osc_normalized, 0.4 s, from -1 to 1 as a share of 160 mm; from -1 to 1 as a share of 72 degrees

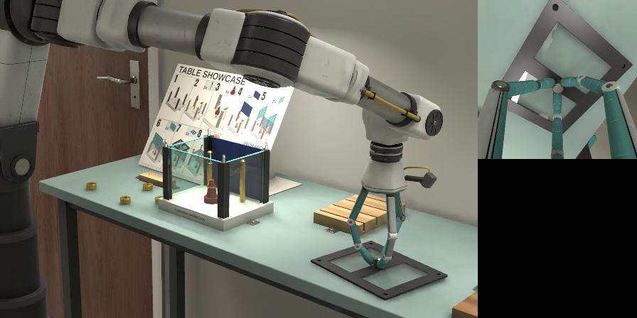R 436 -597 23, 0 0 -100, -99 11 0, 12, tips 0 -11 198, 11 6 198, -12 7 199. Base. Camera -795 -1332 637, 72 64 -28, 67 -74 1

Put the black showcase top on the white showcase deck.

[-0.004, -0.002, 0.161, 0.000, 0.000, 0.000, 0.84, 0.000, 0.022, -0.015, -0.028, -0.019, -0.020, 0.033, -0.020, -0.026, 0.000, 0.000, 0.000]
